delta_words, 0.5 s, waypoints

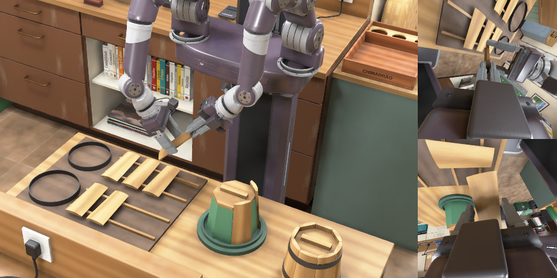R -62 1190 1624, 54 84 -1, 17 -10 98, 64. L -9 1138 1610, -67 72 18, -73 -69 6, 9. Base. Camera 2149, 2 59 81, 100 -3 0

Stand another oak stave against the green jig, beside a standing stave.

R left 18 up 6 near 2 tipnear 3 ccw 10 tipleft 3 L right 4 down 2 near 31 tipnear 1 ccw 4 tipright 11 close 9 B500500500
